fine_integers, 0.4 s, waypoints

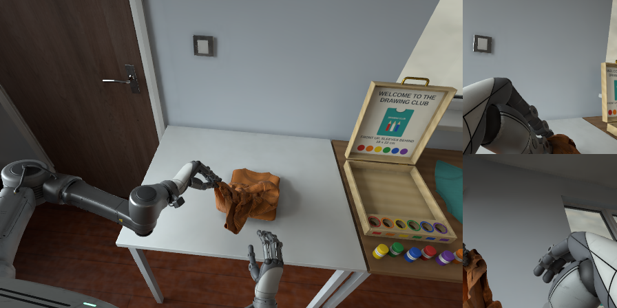R 446 -230 137, 93 36 -11, 26 -41 87, 53, tips 13 16 134, 25 85 135, 6 85 136, -11 87 131. L 576 -82 242, 33 -71 -62, -91 -5 -42, 0, tips 17 -40 136, 25 -54 136, 3 -50 135, -12 -50 131. Base. Camera 68 -180 863, 71 7 -70, 14 -99 4
44633,-23049,13743,15427,13497,17232,5328,1290,1598,13408,2513,8545,13520,628,8547,13567,-1126,8654,13132,57595,-8225,24152,17372,-19771,12173,0,1670,-4021,13562,2527,-5383,13559,346,-5046,13477,-1151,-5046,13103,0,0,0

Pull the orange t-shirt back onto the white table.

45541,-17547,9359,15291,12979,17558,5326,1277,1620,13407,2517,8548,13517,630,8544,13571,-1131,8670,13128,57582,-8202,24168,17370,-19772,12171,0,2134,-7664,11891,1978,-3385,12664,506,-4285,13042,-1150,-5095,13121,9,-1,2
